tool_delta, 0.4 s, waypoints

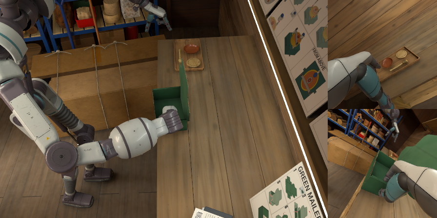R -37 1228 1046, 3 99 17, 5 -17 98, 0, tips 20 47 152, 25 70 153, 9 56 79. L -90 1113 1707, 1 100 -1, -100 1 -2, 84, tips 21 14 152, 22 -125 154, 8 -54 93. Base. Camera 1278, -4 73 68, 100 5 0

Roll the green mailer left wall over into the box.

R496499504500501500500t504529487i505475488m500499501 L501495504499500500501t501499500i500496499m500500499 B580500500
